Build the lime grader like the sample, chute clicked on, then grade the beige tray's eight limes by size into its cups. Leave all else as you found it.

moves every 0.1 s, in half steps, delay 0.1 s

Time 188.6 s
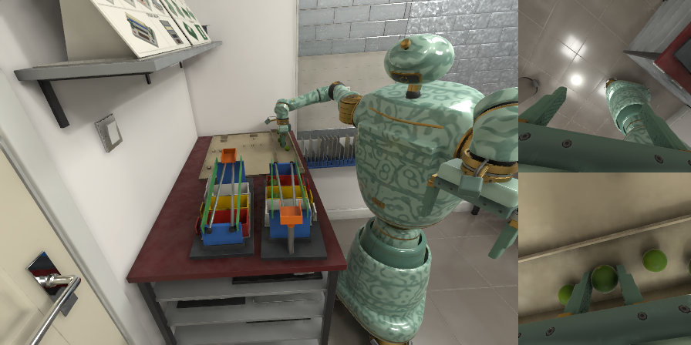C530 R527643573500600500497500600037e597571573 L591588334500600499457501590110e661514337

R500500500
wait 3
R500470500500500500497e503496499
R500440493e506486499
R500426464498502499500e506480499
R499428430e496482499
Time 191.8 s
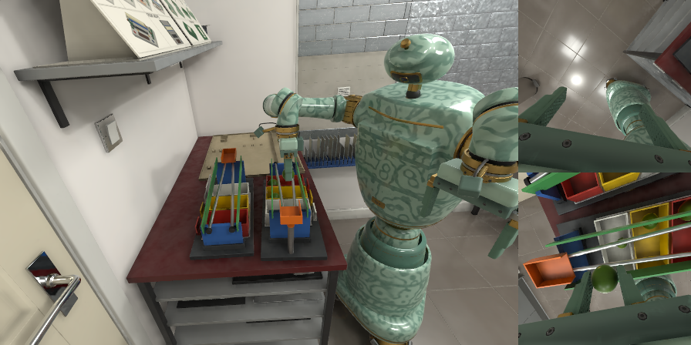C530 R519597400501599485503515599036e517561478 L591588334500600499457501590110e661514337

R496514403
R496546435
R498560467496500502500
R498556489
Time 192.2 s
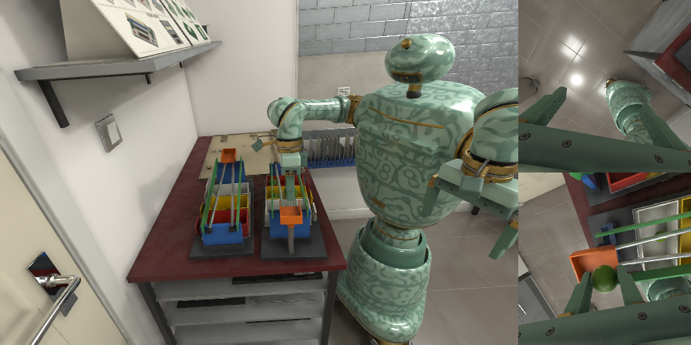C530 R518603385501599484503516599036e521565465 L591588334500600499457501590110e661514337

R498532499
R502510501
hold
hold
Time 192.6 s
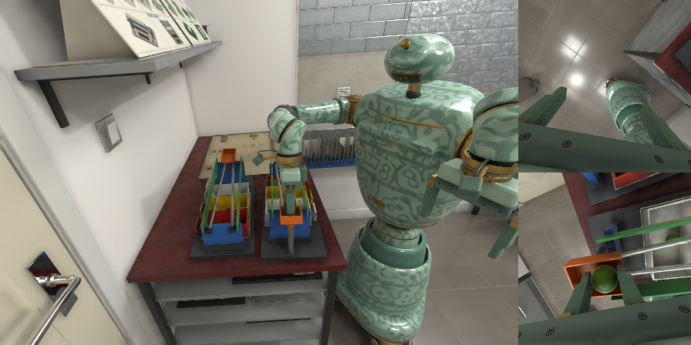C530 R518609384500599483503517598036e520568465 L591588334500600499457501590110e661514337

R500498507500500500540
R500498517500500500540
R503498528500500500540
R501500537500500500511
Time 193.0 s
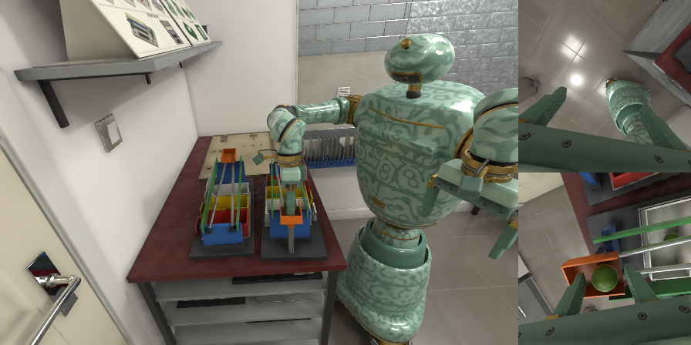C530 R518609388500599483503517598081e519568469 L591588334500600499457501590110e661514337

R503500543
R503500546
R501494544
R503486543
